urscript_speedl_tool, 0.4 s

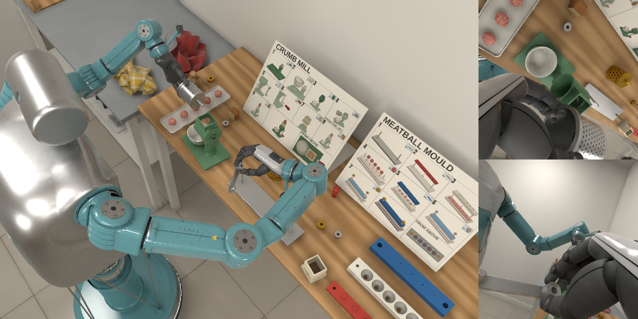R 18 1049 691, -71 69 14, -45 -60 66, 12, tips 16 32 124, 24 59 125, 7 60 125. L -155 1017 960, 56 5 -83, 0 -100 -6, 53, tips 15 -13 124, 24 -80 125, 6 -80 125. Base. Camera 2150, 1 83 56, 100 -1 0

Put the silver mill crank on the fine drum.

speedl(in_tool([-0.048, 0.022, 0.059, -0.50, 0.08, 0.47]), a=5) # right
rq_move(255) # right
set_thumb([0.000, 0.000, 0.000]) # right
set_index([0.000, 0.000, 0.000]) # right
set_middle([0.000, 0.000, 0.000]) # right
speedl(in_tool([-0.002, -0.172, -0.093, 0.15, -0.18, -0.01]), a=5) # left
rq_move(155) # left
set_thumb([0.000, 0.000, 0.000]) # left
set_index([0.000, 0.000, 0.000]) # left
set_middle([0.000, 0.000, 0.000]) # left
set_base([0.000, 0.000, 0.000])
